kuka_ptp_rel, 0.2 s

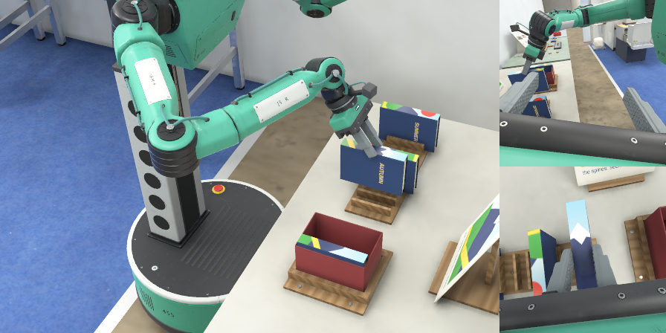R joints 79 47 -81 111 52 -77 -116, 660 -200 205, 57 2 -82, 3 -100 0, 25. L joints 18 37 4 120 -54 82 -62, 441 206 339, -10 -99 -7, -96 11 -27, 110. Torso joints 701. Base. Camera 1125 -1441 1338, -40 63 -67, 87 48 -8

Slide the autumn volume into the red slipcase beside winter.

R: PTP_REL {A1 2.05, A2 3.92, A3 1.98, A4 -0.47, A5 5.17, A6 -0.20, A7 -5.11}
R: GRIP(0.0)
